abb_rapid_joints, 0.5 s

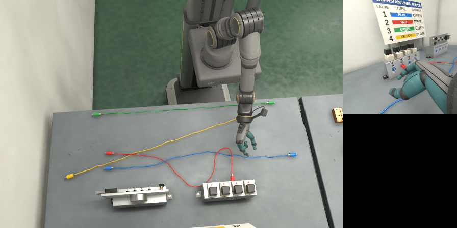R joints -12 22 -2 136 26 -45 54, 528 41 75, 71 41 -58, 55 -83 8, 17, tips 13 19 104, 13 60 106, 5 37 62. Torso joints 540. Base. Camera 807 -321 1282, -37 6 -93, 15 99 0
MoveAbsJ [-11.8,21.9,-2.4,136.4,25.7,-45.3,54.1], vmax, fine, tool0;
g_MoveTo 17.0;
Set_thumb [13.2,18.8,104.4];
Set_index [12.9,59.8,105.5];
Set_middle [5.3,37.1,61.7];
Set_torso [540.1];
Set_base [0.0,0.0,0.0];

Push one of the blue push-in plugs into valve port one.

MoveAbsJ [0.8,25.9,3.9,126.8,-31.1,-37.2,76.2], vmax, fine, tool0;
g_MoveTo 17.2;
Set_thumb [13.1,18.7,104.4];
Set_index [12.9,60.1,105.5];
Set_middle [5.3,37.2,61.9];
Set_base [0.0,0.1,0.0];
